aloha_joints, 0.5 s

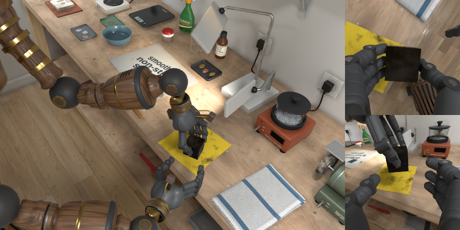R joints 28 -8 53 82 -65 -8, 674 63 1024, 34 94 -8, 94 -34 0, 75, tips 0 -47 145, 23 46 147, 0 46 147, -23 46 147. L joints 33 -7 80 -1 -94 74, 691 154 1030, 32 -11 -94, -32 -95 0, 44, tips 0 31 145, 23 -31 147, 0 -31 147, -23 -31 147. Torso joints 917. Camera 682 -499 1820, -7 70 -72, 99 14 4
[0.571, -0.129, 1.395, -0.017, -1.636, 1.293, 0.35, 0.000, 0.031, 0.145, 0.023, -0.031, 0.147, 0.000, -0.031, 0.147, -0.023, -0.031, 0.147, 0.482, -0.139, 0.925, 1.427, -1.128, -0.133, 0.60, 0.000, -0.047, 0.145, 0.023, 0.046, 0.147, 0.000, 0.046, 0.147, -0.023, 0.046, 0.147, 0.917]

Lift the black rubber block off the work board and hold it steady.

[0.599, -0.161, 1.362, -0.040, -1.634, 1.280, 0.23, 0.000, 0.017, 0.141, 0.023, -0.023, 0.145, 0.000, -0.023, 0.145, -0.023, -0.023, 0.145, 0.482, -0.138, 0.925, 1.428, -1.129, -0.133, 0.60, 0.000, -0.048, 0.145, 0.023, 0.046, 0.147, 0.000, 0.046, 0.147, -0.023, 0.046, 0.147, 0.917]
